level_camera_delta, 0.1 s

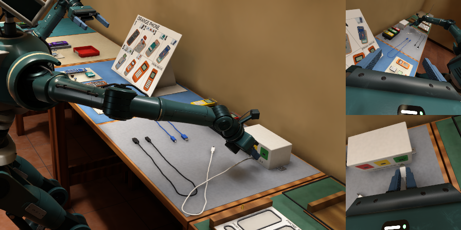R 281 725 1309, 59 74 33, 50 -2 -86, 15. L -306 484 1940, 70 37 -62, -63 -8 -77, 110. Base. Camera 782, 1 41 91, 100 -3 0

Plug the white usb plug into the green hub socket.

R510500505500500500485 L500500500 B500500500
